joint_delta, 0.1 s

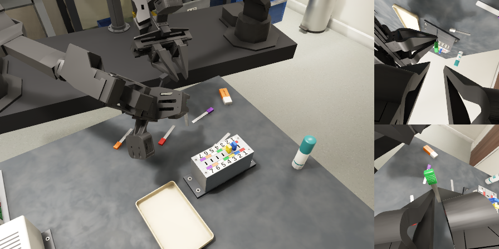R joints 39 49 45 45 70 68, 463 25 99, -19 70 -69, 68 60 42, 7. L joints 70 30 77 -67 74 113, 408 43 160, 88 16 -44, -26 95 -17, 24. Camera 878 -126 534, -63 25 -74, 37 93 -1

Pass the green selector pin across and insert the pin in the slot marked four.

R496482551567472625493 L497500500499497500500
